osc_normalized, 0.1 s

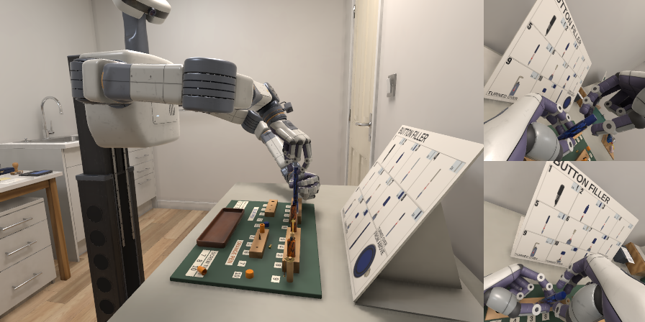R 544 -47 952, -1 0 -100, 86 -51 -1, 19, tips 15 30 124, 24 64 125, 6 63 126, -10 41 61, -22 40 55. L 546 -41 898, -39 -92 0, -92 39 1, 9, tips 16 -35 124, 25 -59 125, 5 -59 125, -10 -43 56, -22 -42 51. Base. Camera 570 -826 1121, -22 96 -18, 97 22 -3

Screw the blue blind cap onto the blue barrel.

[0.000, 0.000, 0.000, 0.000, 0.000, 0.223, 0.62, 0.000, 0.000, 0.000, 0.000, 0.000, 0.000, 0.000, 0.000, 0.000, 0.000, -0.002, 0.011, -0.007, 0.005, 0.000, 0.000, 0.000, 0.000, 0.000, 0.000, 0.000, 1.00, 0.000, 0.000, 0.000, 0.000, 0.000, 0.000, 0.000, 0.000, 0.000, 0.000, 0.000, 0.000, 0.000, 0.000, 0.000, 0.000, 0.000, 0.000]
